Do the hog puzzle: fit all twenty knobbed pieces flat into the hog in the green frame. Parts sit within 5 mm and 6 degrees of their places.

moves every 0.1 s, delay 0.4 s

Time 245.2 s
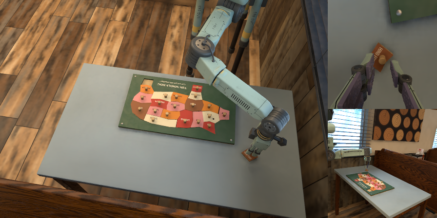C559 R592752354500600500536500593028e532681421

R501515501
R501518501
R500513500500500500495
R500508500
R500505500
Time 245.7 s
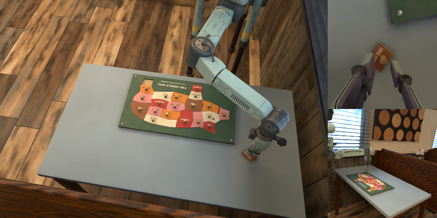C559 R592754353500600500536500593028e532683421

hold
hold
R500500500500500500485
hold
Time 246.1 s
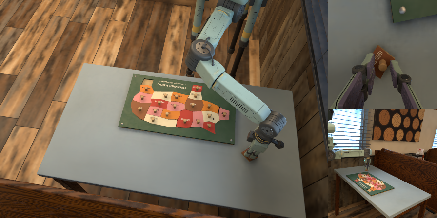C559 R592759354500600500536500593023e532685420

hold
hold
hold
R500500500500500500495
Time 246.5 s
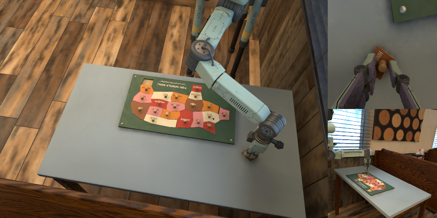C559 R592759354500600500536500593017e532685420

hold
hold
R499484500
R497470502500501500500
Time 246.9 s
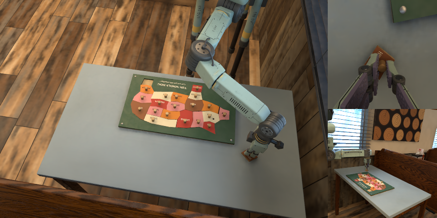C559 R592759354500600500536500593012e532685420

R490468509500506500500
R481478516500512500500
R470487524500518500500
R461492532501523500500
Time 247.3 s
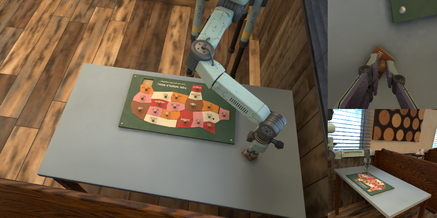C559 R591755354500600500536500593012e531682421

R455496537501526500500e457493537
R451499539501529500500
R449501541501530500500
R450500541501530500500
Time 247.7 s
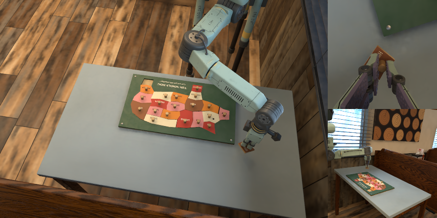C559 R582746362500600499554501584012e519675431

R450500541501529500500
R450501541501529500500
R450501542501530500500
R450500541501530500500
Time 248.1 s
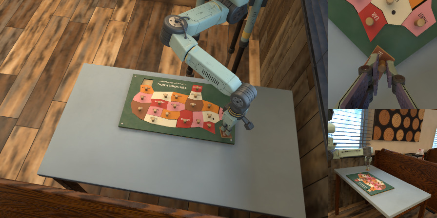C559 R561746379500600499584501555012e502672450

R449500541501530500500
R450500541501530500500
R451500540501529500500
R450500541501530500500
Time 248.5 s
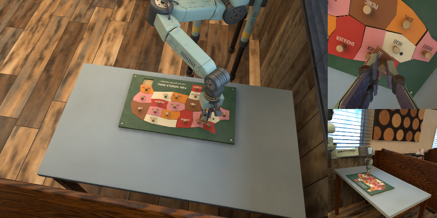C559 R543746394500600499598500520012e493669468

R450500541500530500500
R451500540500529500500e504498553
R451500540501529500500e507498547
R451501540501529500500e510496544
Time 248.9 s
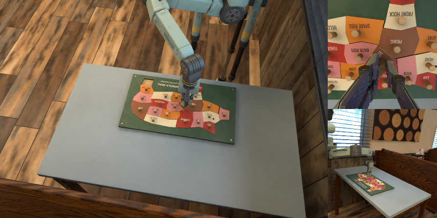C559 R519746414500600500596500471012e488665500

R452500539501528501500e511497540
R458500535501525501500
R465500528501520501500
R475502520500515500500
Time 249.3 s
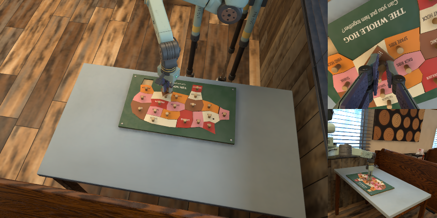C559 R498746431501600500574499433012e491664522

R485506512500509500500
R493512506
R498518501500501501500
R500520500
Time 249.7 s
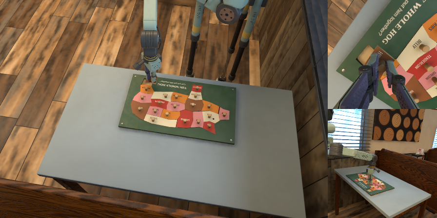C559 R482746445500600500548500412012e495664532

R501514500
hold
hold
hold
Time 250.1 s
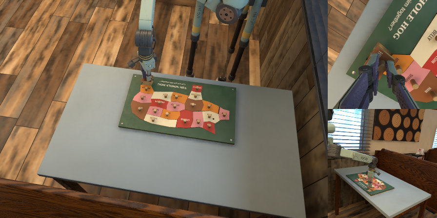C559 R479752447500600500542500409012e494667533

R499501500
hold
hold
hold
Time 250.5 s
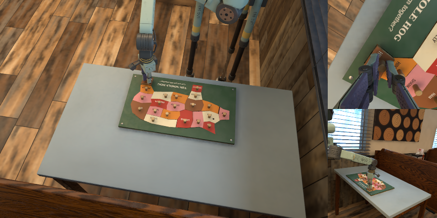C559 R479754447500600500542500409012e494668533

hold
hold
R501500501
R501500501500499500500
R500500500
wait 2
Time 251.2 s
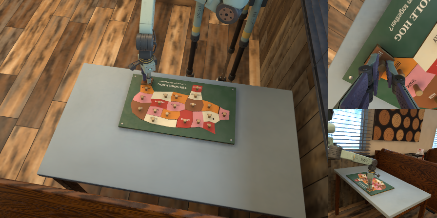C559 R479754447500600500542500409012e494668533

hold
R500501500
R500504500
R500506500
R500506500
R500505500500501500500
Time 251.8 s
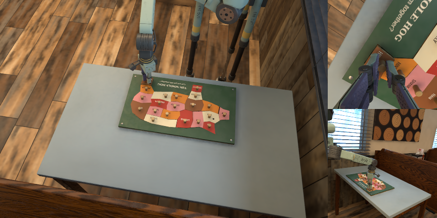C559 R479755447500600500543500410012e494668533

R500504500
hold
hold
hold
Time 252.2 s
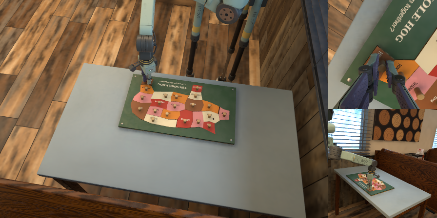C559 R479757447500600500543500410012e493669533

R500500500500500500510
R500500500500500500509
hold
hold
hold
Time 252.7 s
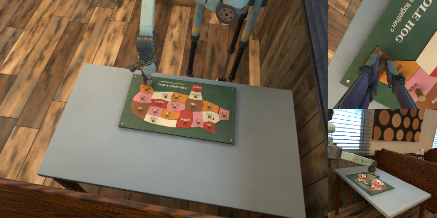C559 R479758447500600500542500409012e493669533

hold
R500483500500500500507
R502465499
R509453497e508479503
R518452494501500500515e504491503
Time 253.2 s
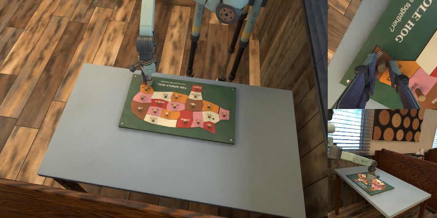C559 R479758447500600500542500409021e493669533

R528454491e502493500
R537458488500500499521e498501495
R544465485e497497490
R548473484500500499514e495497483
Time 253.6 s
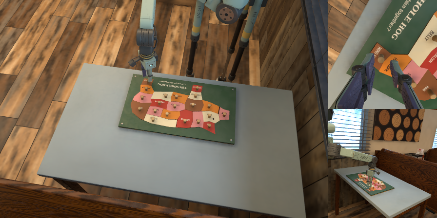C559 R481743446499600500542500409029e496663534

R550481483e495493478
R550489483e491502474
R547496484e488510472
R542499486e491505472
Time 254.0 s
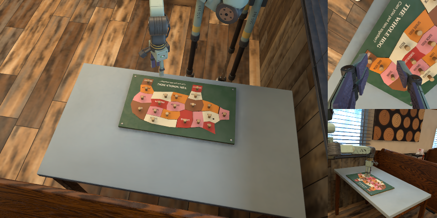C559 R497726441500600500542500409053e495661531

R533500489e496498475
R523500492
R512500496
hold
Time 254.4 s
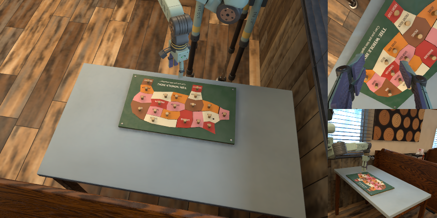C559 R517722434500600500542500409060e491662519

R500500500500500500500
hold
hold
hold
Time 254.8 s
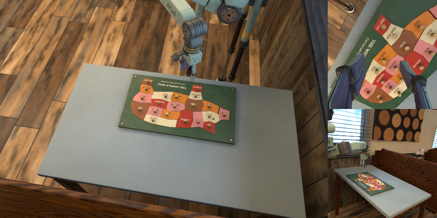C559 R526722431500600500542500409060e491661515

hold
hold
hold
hold
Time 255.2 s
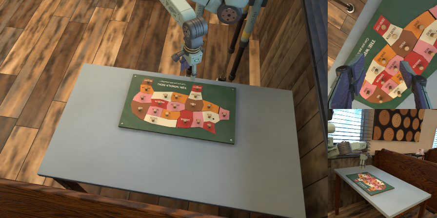C559 R526722431500600500542500409060e491660515

hold
hold
hold
hold
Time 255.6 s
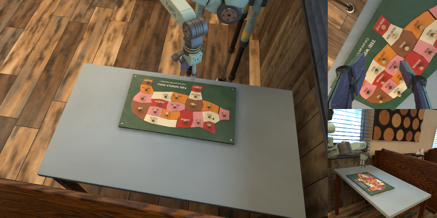C559 R526722431500600500542500409060e491660515

done
